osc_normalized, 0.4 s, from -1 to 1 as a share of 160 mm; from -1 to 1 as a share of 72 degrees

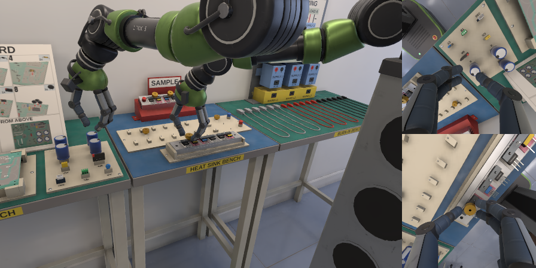R 394 114 59, 0 -1 -100, -77 -63 1, 24, tips 0 -21 145, 12 20 147, -12 20 147. L 432 365 112, 0 -1 -100, 70 71 0, 24, tips 0 21 146, 12 -20 147, -12 -20 146. Base. Camera -219 439 392, 77 -46 -43, -48 -87 7

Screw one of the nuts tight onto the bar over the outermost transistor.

[0.002, 0.000, 0.004, 0.000, 0.000, 0.000, 0.76, 0.000, 0.020, 0.000, 0.000, -0.032, 0.000, 0.000, -0.035, -0.006, 0.000, 0.000, 0.000, 0.000, 0.000, 0.000, 0.62, 0.000, 0.000, 0.000, 0.000, 0.000, 0.000, 0.000, 0.000, 0.000, 0.000, 0.000, 0.000]
